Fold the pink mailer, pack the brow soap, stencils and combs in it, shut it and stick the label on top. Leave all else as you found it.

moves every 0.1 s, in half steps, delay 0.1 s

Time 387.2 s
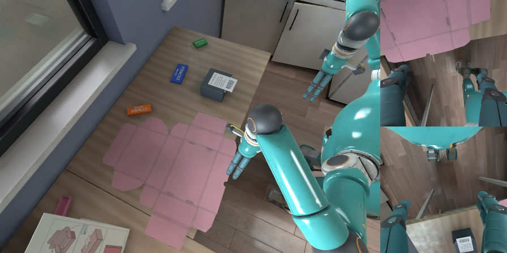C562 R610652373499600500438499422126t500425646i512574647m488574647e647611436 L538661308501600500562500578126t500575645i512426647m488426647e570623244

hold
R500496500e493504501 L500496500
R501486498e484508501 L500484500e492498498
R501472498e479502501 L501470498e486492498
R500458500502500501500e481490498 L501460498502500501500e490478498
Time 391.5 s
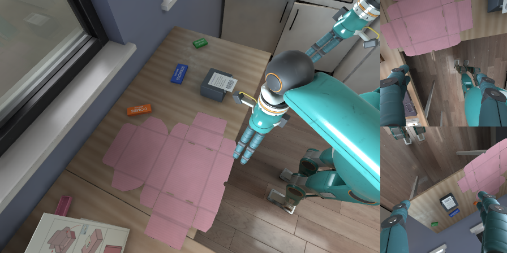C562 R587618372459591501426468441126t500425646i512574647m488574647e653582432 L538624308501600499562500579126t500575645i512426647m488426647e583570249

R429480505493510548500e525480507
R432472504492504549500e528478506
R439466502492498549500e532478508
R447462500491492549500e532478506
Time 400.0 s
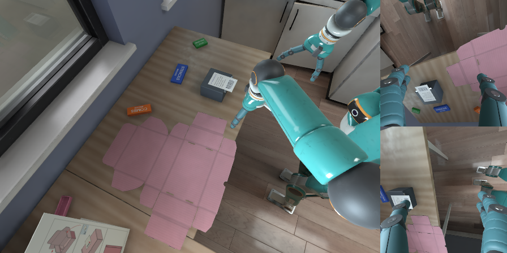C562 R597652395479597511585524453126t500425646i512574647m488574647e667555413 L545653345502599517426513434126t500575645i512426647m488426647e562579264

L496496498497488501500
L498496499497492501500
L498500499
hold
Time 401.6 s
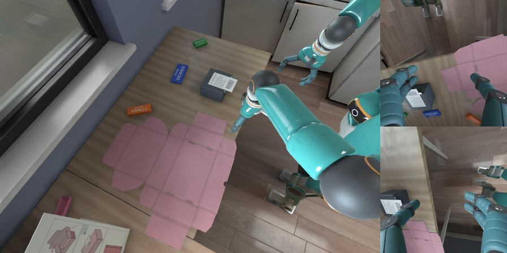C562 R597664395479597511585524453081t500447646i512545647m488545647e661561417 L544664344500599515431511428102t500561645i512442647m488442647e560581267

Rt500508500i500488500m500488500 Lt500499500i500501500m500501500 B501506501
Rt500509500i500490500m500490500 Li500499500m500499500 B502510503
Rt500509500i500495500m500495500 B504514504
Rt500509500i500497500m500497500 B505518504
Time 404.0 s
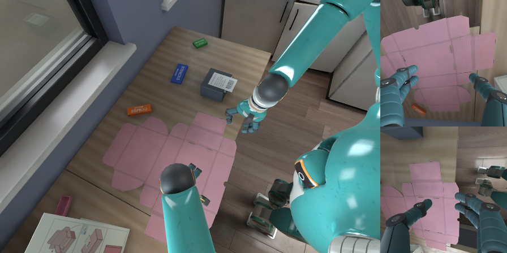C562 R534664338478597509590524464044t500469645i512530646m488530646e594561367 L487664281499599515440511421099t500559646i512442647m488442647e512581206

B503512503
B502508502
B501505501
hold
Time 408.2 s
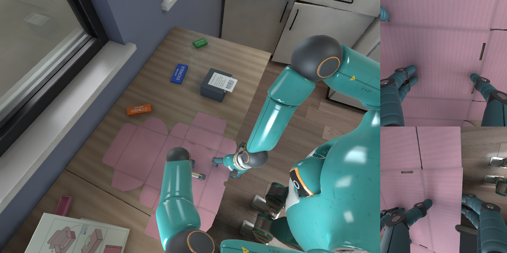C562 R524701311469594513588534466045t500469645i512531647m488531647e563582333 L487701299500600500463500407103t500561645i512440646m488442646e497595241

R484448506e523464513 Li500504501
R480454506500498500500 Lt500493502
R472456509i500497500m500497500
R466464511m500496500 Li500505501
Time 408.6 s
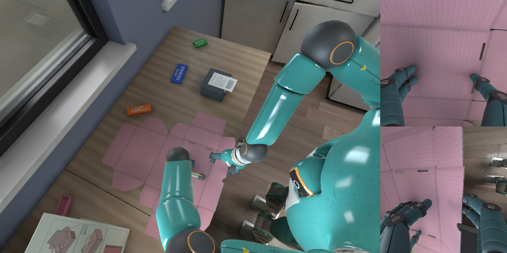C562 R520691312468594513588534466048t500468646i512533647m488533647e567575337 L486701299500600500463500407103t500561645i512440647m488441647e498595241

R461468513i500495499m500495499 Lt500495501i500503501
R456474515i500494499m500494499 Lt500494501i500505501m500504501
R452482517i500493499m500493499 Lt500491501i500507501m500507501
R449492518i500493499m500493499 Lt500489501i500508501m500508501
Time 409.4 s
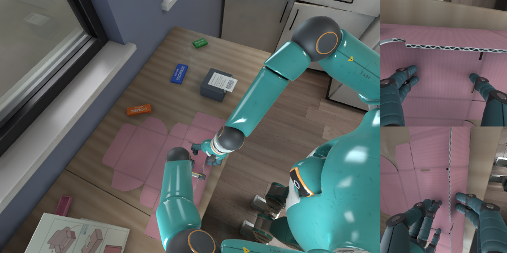C562 R503687319469594512588533466044t500468646i512530647m488530647e565582346 L486701299500600500463500407100t500559645i512442647m488443647e497595241

R480508506m500495499 Lt500495501i500504501m500503501
Ri500495499 Li500503500m500502500
Lt500497500i500502500
Ri500496499m500497499 Lm500501500
R508496497t500505500i500494500m500494500 Lt500498500
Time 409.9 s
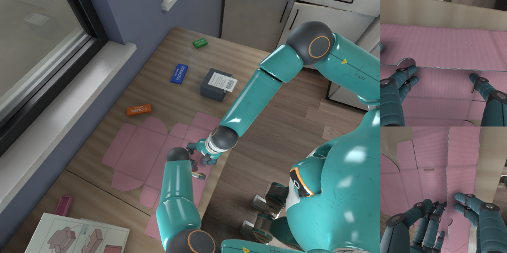C562 R501688319469594512588534466043t500468646i512529646m488528646e564584347 L486701299500600500463500407100t500560645i512442646m488443646e497595241

R530488492i500495500m500495500
R544494487495498496500t500505500 Li500501501m500500501
R543510489489498486500t500505500i500503501m500503501
R538524489482498476500t500505500
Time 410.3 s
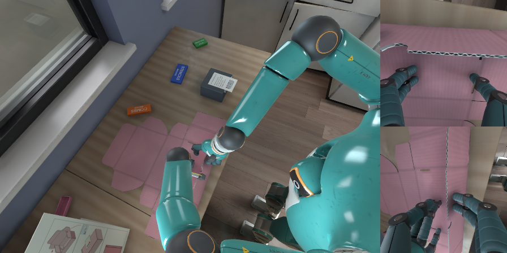C562 R507686318469594511588533466034t500473646i512524646m488524646e566580347 L486701299500600500463500407101t500560645i512442646m488443646e497595241

R535530492480498473500t500505500i500503500m500503500
R525524494483498479500t500505500 L500502496t500489502i500508501m500508501
R512512497t500505500 L500478496t500476501i500518501m500518501
R503502499499500497500t500505500 L490452478511498494500t500463497i500528499m500529499
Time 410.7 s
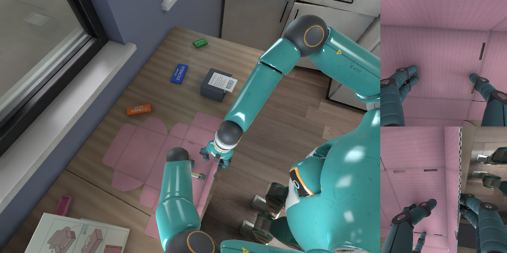C562 R515692315486599497593512464031t500479646i512528647m488527647e566588357 L486700298500600500463500407094t500555646i512445647m488445647e498594240

R501498498t500505500 L474436446533494487500t500466494i500527498m500527497
Rt500505500 L464438417548492478500t500473492i500523496m500523495
Rt500505500 L459442408552490474500t500522502i500501500m500500501
Rt500505500 L458442410552490474500t500521504i500502501m500501502
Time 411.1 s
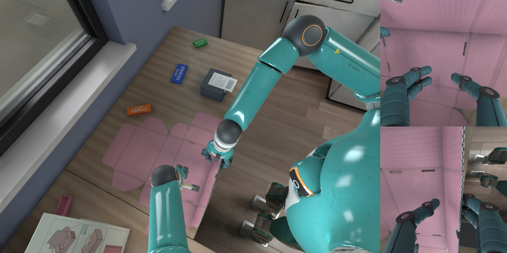C562 R515691315486599498593512465025t500485646i512528646m488527646e566587357 L481687287511596525470528409025t500517640i512475645m488476644e500596206

Rt500505500 L460444415549490475500t500512504
Rt500505500 L474462446534494485500t500496500
Rt500505500 L491488481t500494499i500503499m500504499
Rt500503499i500497500m500497500 Lt500482495i500515496m500514496
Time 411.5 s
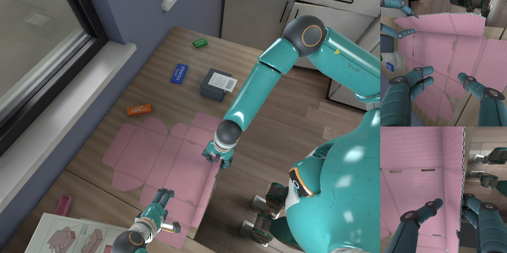C562 R515691315486599498593512464019t500491646i512528646m488527646e566587357 L474677273522582553481557420043t500534645i512474646m488474647e507601189

Rt500513493i500488497m500488497 Lt500496500i500500501m500499500
Rt500502500i500495500m500495500 Lt500497501i500497501m500497501
Ri500496500m500502500 L501500498
R500500500i500498501 L500500500
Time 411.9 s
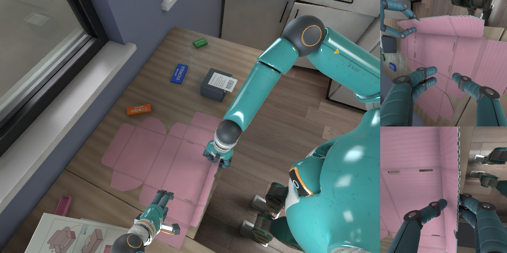C562 R515692315486599498593512464005t500498643i512521645m488521646e566587357 L475677273522582553481557420033t500527645i512476646m488476646e507601189

Ri500497501
R500502500i500496501 L499500497503500499500
R503504499i500496500 L494496489505498498500
R504506500i500495500 L485484471515496492500
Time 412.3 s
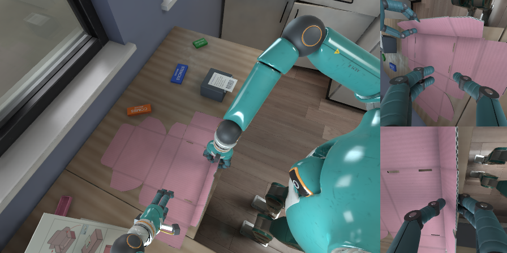C562 R515692315486599498593512464010t500495645i512519647m488526646e566588357 L474677273522581554481558420036t500527645i512474646m488475647e507601188

Ri500494500 L471466444535494481500
Ri500495500 L456464433548490472500
Ri500494500 L441484451550486464500
R501486498t500505498i500495498m500497500 L433510478547486456500
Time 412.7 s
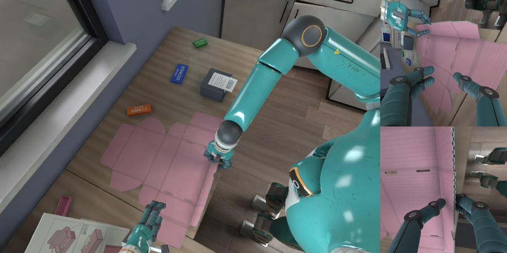C562 R516692315486599498593512465008t500495646i512514647m488526646e566587357 L467670262529560574497578438036t500527645i512474646m488475647e508608184

R503454499499500497500t500517491i500487494m500487497 L434532500541486455500
R505424498498500495500t500528482i500479489m500478493 L443542513535486459500
R505408498494500484500t500528479i500475486m500477491 L468552521523492473500
R501402498491498472500t500526481i500471485m500483493 L490554526510496489500
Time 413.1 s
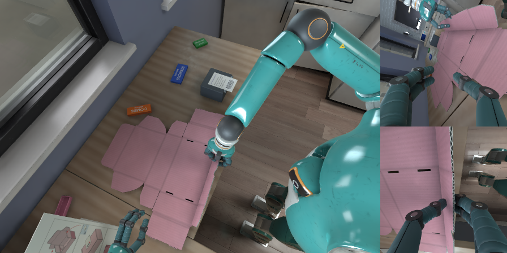C562 R516683315488599497593510464000t500500644i512513647m488517644e569583359 L455675262534530589526588460036t500527645i512474646m488475647e500623194

R498400499487496465500m500484494 L500534520502498496500
R498402499486496465500 L501512507
R498402499486496465500
R501410498489496466500
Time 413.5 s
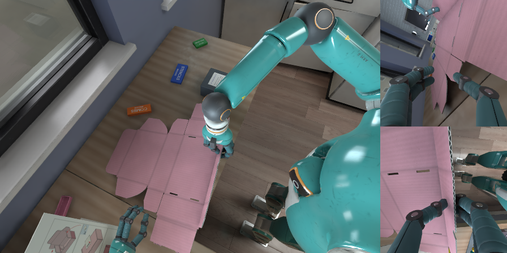C562 R517659314514598487592482466000t500501643i512513646m488516644e569584361 L454682266534524591531588465036t500527645i512474646m488475647e498631200

R501444498492498479500
R501482498
hold
Rt500525483m500484493
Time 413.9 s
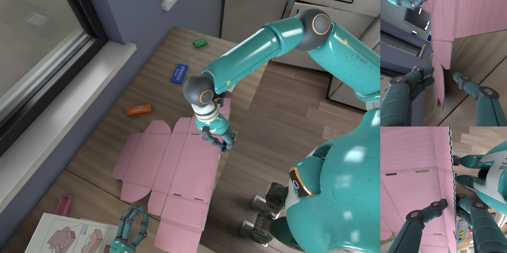C562 R517649314526595482590469469000t500501643i512513646m488516644e568585359 L454682266534524591531588465036t500527645i512474646m488475647e498631199

hold
hold
R500502500
hold
R500502500
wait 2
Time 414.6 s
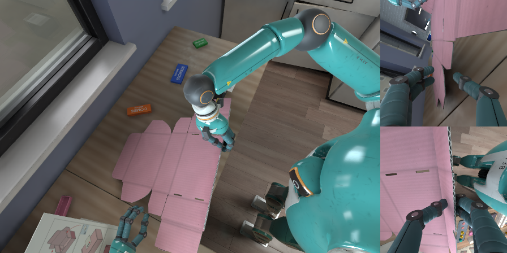C562 R517649314526595483590470468000t500501643i512513646m488516644e568585359 L454682266534524591531588465036t500527645i512474646m488475647e498631199

hold
L520508505t500495500i500505500m500505500
L539512512
L537508529m500505500
R500500500 L524502547t500495500i500505500m500505500
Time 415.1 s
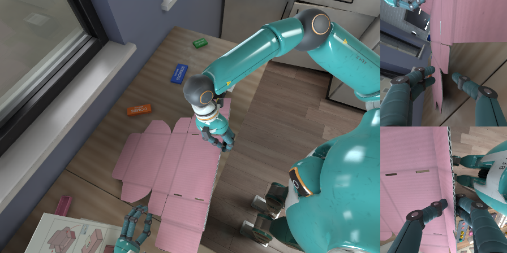C562 R517649314526595483590469468000t500501643i512513646m488516644e568585359 L459683268534524591531588465028t500523645i512478646m488478647e500628196

L518500557t500496500i500505500m500505500e493490514
Rt500524484m500483493 L515500558t500496500m500505500
L513498557t500496500i500505500m500505500
L513500552t500496500i500505500m500505500
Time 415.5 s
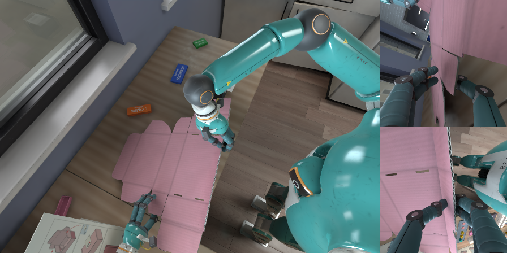C562 R517649314526595483590470468000t500501643i512513646m488516644e568584359 L463683278534524591531588465019t500519645i512482646m488483647e499627198

L510500531t500496500i500505500m500505500
L504500511t500496500i500505500m500505500
Lt500496500i500505500m500506500
Lt500496500i500505500m500506500
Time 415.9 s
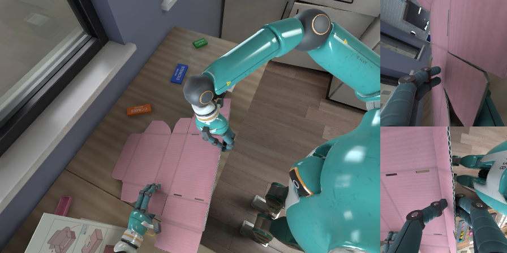C562 R517649314526595483590469468000t500500643i512513646m488516644e568585359 L465683285534524591531588465008t500514645i512488647m488489647e498627200

Lt500496500i500505500m500506500
R500504500 L499500502502500505500t500495500i500505500
R496522500500496500500 L491496505510504527500t500499500i500501500m500502499
R489542499502492501500 L482492509516506550500t500488494i500508496m500510495
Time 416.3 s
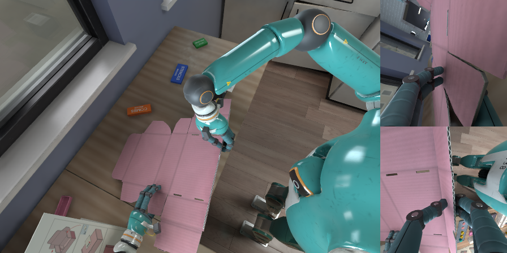C562 R517650314526595483590470469000t500500643i512513646m488516644e567586359 L465683285534524591528590466001t500511646i512493647m488493648e498627200

R487552500501490503500 L478492514519506562500t500476485i500517490m500519489
R487550499502492505500 L479490512519508562500t500469479i500524486m500523487
R491550500505496513500i500470484 L487492509517512559500m500521488
R493544501507502523500 L496492509511514552500m500520489
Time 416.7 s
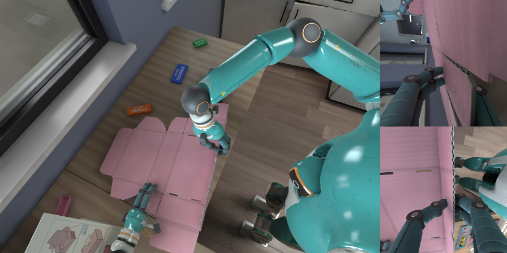C562 R515660314525596485592471473000t500500644i512513647m488515644e565590358 L460682287529525593490597477000t500510645i512493646m488497645e498629199

R494540504509504528500e516476514 L500494509508516550500e498492504
R494540504508506530500e516472508 L501494507508516550500i500525486e498490504
R495540502509506528500 L501494507508516548500
R496538500507504528500 L503494508508518550500m500518490
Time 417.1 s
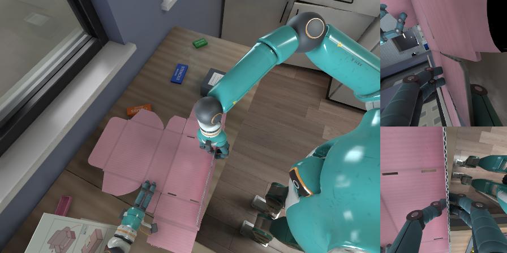C562 R514670315508599491595490470000t500500644i512513647m488514643e567587360 L459681289529528592453588488000t500510645i512492646m488498645e498629200

R496538500507504528500 L510502507507522556500
R497536501508506526500 L514508507505528564500
R496532500507506523500 L517508506504530568500i500527484m500516491
R494534499506504520500 L519508507504530568500
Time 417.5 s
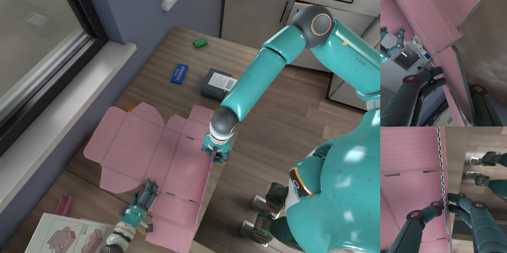C562 R513680316488599498593511466000t500499644i512513647m488514643e569582358 L459680290530535589418557505000t500510645i512491647m488499644e498628199

R491532500506504520500 L518516504502528561500t500469480m500515493
R493530501506504520500 L518522504502528552500
R494526499505504518500m500487494 L520524505499528548500
R496524498504502515500 L520526505499528548500
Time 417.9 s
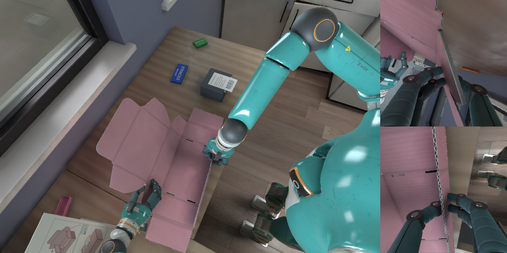C562 R513688316475597503590525464000t500499645i512513646m488514643e567580351 L462683290530544584405519524000t500510645i512492647m488499644e498627198

R496522498505500513500 L521528503501524540500
R496520498505500513500 L522530499503520532500e502500496
R497512496 L523532498502518529500
R497512496 L521532497501518527500
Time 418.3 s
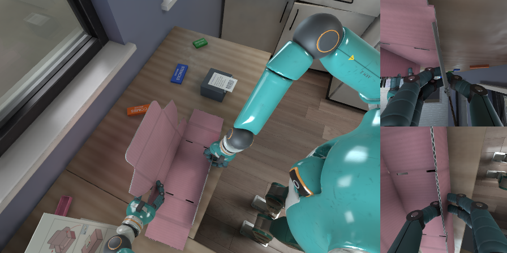C562 R513691316466594506587534465000t500499645i512512646m488513642e567578344 L465688290529551581408491539000t500510645i512493646m488499644e499628197

Rt500529479i500474488m500488496 L515522501499512515500
hold
hold
hold
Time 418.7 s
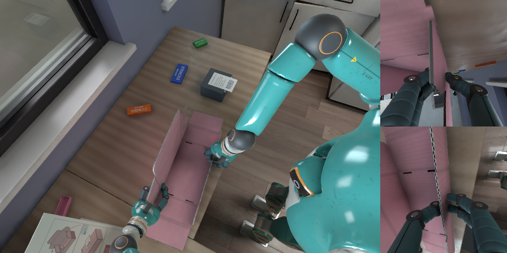C562 R513691316466594506587534464000t500499645i512512646m488513642e567578345 L467692289529553580412482544000t500509644i512494646m488497645e499629197

R497514501505498513500 L512506499503506512500
R499516502510496525500e494500471 L520512494507512523500
R504518502512496530500e486526511 L526514492509514528500
R496518503508498526500e483538532 L523518493510520536500
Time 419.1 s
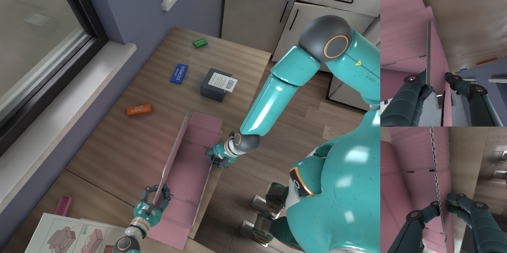C562 R513691316456589509584545468000t500499645i512513646m488513642e567578342 L469693288528552581417471548000t500509644i512494646m488497646e501629193

L520518494512528545500m500519490
L515518496509524537500
L508512497505512518500
hold
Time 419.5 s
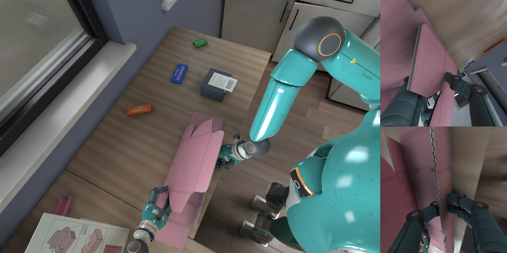C562 R514691316449585511580552469000t500499645i512513645m488513642e566579344 L473696287526553581437446556000t500508644i512494646m488495646e503631190

hold
L496498505494492484500t500472482m500521488
R489514504501500503500t500527480i500475489 L486490507487478463500
R492512503t500514492i500487496m500494498 L480486510482468449500
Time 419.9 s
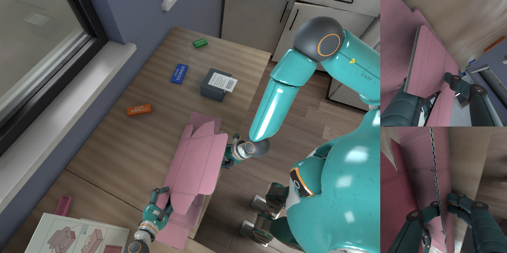C562 R514691316449585511580552469000t500499645i512513645m488513642e566579344 L472695287527553581431452554000t500508643i512494646m488495647e502630191

R495508502t500499500i500499500m500499500 L476488513482464445500
R503506499502500496500t500499500i500501500m500502500 L474490514482464443500
R513504495504500491500t500498499i500503500m500503500 L472490513482464443500
R521500492504500486500t500498499i500504500m500505500 L480492510486474458500
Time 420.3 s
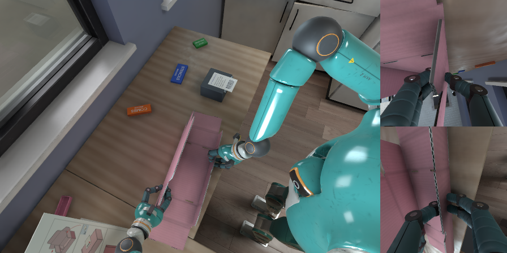C562 R515692316451586511581550470001t500496645i512514646m488514642e566579343 L467693289527553581408491537000t500508643i512495646m488495646e499628196

R527498490505500485500t500486499i500510500m500512502e506482468 L491498505493488481500
R535478487502500486500t500473500i500518501m500521504e518466475
R545444484501500489500t500466499i500524501m500528504e539442487 L501502498498498499500
R528434487496500485500t500471500i500522501m500526502e538452518
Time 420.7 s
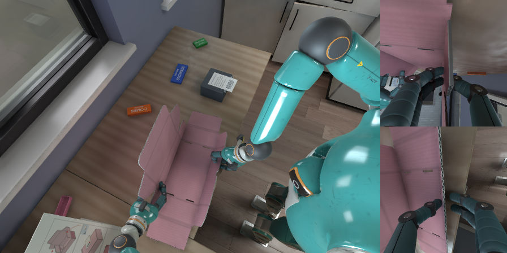C562 R521688313460590514586543471032t500478645i512526646m488528645e571571338 L465692290528552581405505529000t500509644i512495646m488495646e499628197

R489450495493500477500t500485500i500513500m500515500e515494558 L500502500
R461468497489500471500i500504500m500505500e486544586
R440468501489498471500m500498500e475566577
R422490506489498471500m500495500
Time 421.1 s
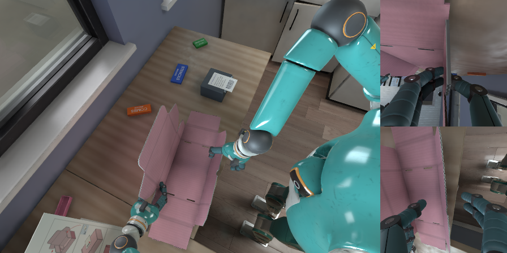C562 R520678312472596510591529469070t500458645i512542647m488547646e572572348 L465691290527552581404505529000t500509644i512494646m488496646e499628197

R408502508492500474500m500494500
R410516509493500477500
R414520508494498480500
R432538508495500487500
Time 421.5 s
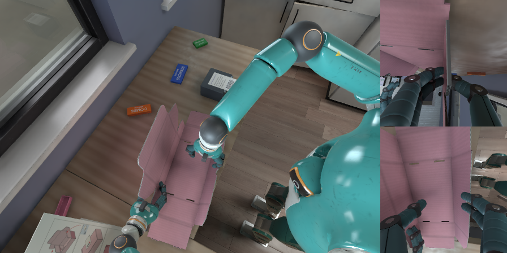C562 R501678313495600502595505468067t500458645i512541647m488542646e560596351 L465692290527552581404505529000t500509644i512494646m488496646e499628197

R454564505496500494500
R476578504
R490580502 L500502500498498499500t500475486i500521488m500517492
R497568501 L490502502493490486500t500489495i500509496m500507497
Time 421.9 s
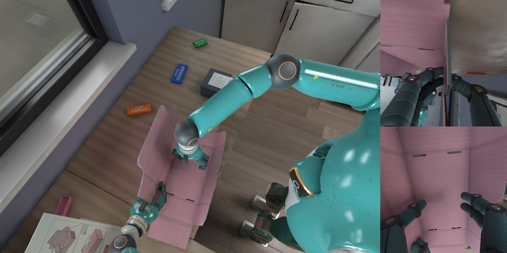C562 R493692314501600500595499469066t500458645i512541647m488541647e556610346 L465692290527552581404505529000t500509644i512494646m488496646e499628197

R500550500 L478502505487478467500t500501500i500499500m500499500
R499526502 L469502505481474465500t500502500i500498500m500498500e486486531
Rt500500501 L463500503478476472500t500502499i500497500m500497500
L474502499483486483500t500503499i500496499m500497499
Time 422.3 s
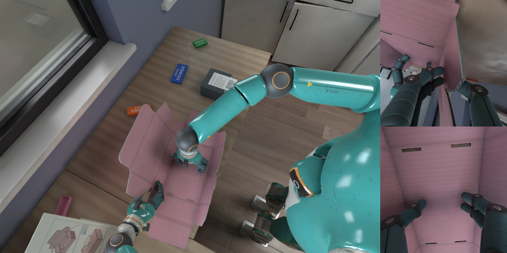C562 R493699314500600500595500468067t500458645i512542646m488541646e555614345 L460692291526556579405527513002t500512645i512492646m488493646e497626203

L487502499t500506500i500493500m500492500
Lt500507501i500493501
L498500499t500503501i500495501m500494501
Lt500500501
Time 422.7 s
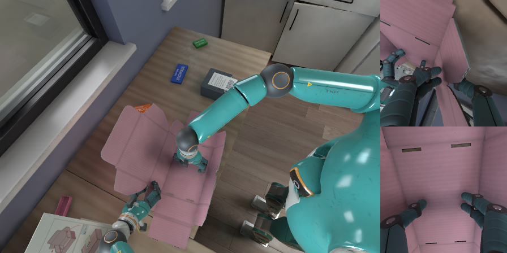C562 R493699314500600500595500468066t500458645i512542646m488541646e555614345 L458693290526559577406532507014t500518645i512486646m488487646e496625204

Ri500498501m500499501
Lm500499500
hold
Lm500499500
L496500503
hold
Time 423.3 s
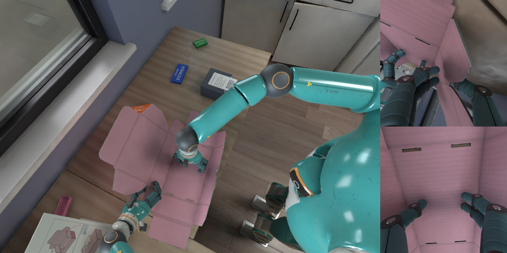C562 R493699314500600500595500468066t500458646i512542646m488541647e555614345 L458693290526559577405532507016t500517646i512484647m488484646e496625204

hold
Rt500499500
Ri500497501
L497500492500498496500t500507500i500493500m500493500
R500518500 L494502471500490487500
L491504454501482478500
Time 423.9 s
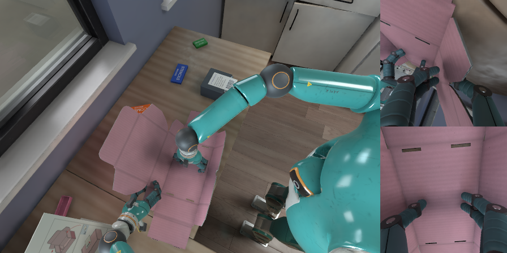C562 R493699314500600500595500468066t500458645i512541646m488541647e555614345 L458692289526558577406534506021t500520646i512482647m488482646e497626203

L491504449503480475500
L500500453500488487500
L522492466492508516500i500499500
Ri500497501 L542486480484524539500
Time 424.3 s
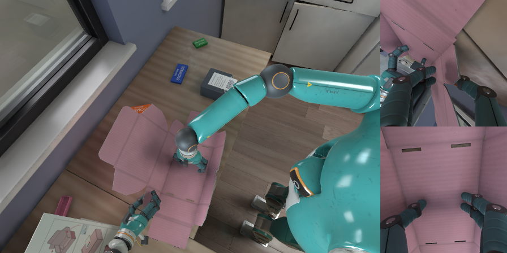C562 R493699314501600500595499469066t500458645i512542647m488541647e555614345 L457693279524556580410544496029t500524646i512478647m488477646e500623195

L552484493480530548500
L553490505476532546500
Rm500499500 L552496520474530541500
Rt500499501 L548502534473528534500t500498499
